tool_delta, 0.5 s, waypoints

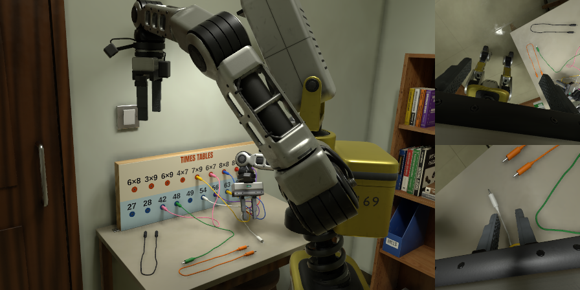R 135 591 1270, 9 88 -46, -98 0 -18, 26. L -151 145 864, 0 100 0, 9 0 100, 110. Base. Camera 668, 1 25 97, 100 -3 0

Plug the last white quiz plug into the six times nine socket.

R505476537512500478500 L500500500
